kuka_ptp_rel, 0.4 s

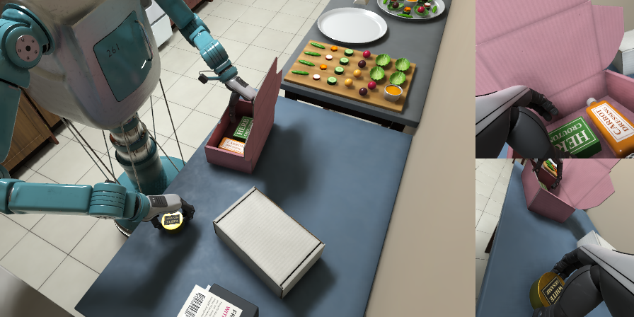R joints 6 58 -14 104 74 -53 -33, 416 -335 21, 0 0 -100, 70 71 0, 53, tips 16 11 125, 21 79 125, 4 80 125. L joints 27 21 -45 111 6 -68 62, 484 44 58, 11 -36 -93, -99 -4 -10, 68, tips 15 -5 125, 22 -88 126, 4 -89 126. Torso joints 324. Base. Camera 763 -639 790, -26 57 -78, 93 36 -5

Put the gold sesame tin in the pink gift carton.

R: PTP_REL {A1 0.02, A2 0.01, A3 -0.01, A4 0.11, A5 -0.09, A6 -0.04, A7 0.14}
R: GRIP(36.0)
R: SET_thumb({thumb_x -0.3, thumb_y 8.2, thumb_z -0.7})
R: SET_index({index_x 0.3, index_y -5.9, index_z -0.7})
R: SET_middle({middle_x 0.0, middle_y -3.3, middle_z 0.2})
L: PTP_REL {A1 2.31, A2 7.40, A3 5.04, A4 10.82, A5 7.84, A6 -8.03, A7 -3.78}
L: GRIP(70.3)
L: SET_index({index_x -0.9, index_y -0.7, index_z 0.0})
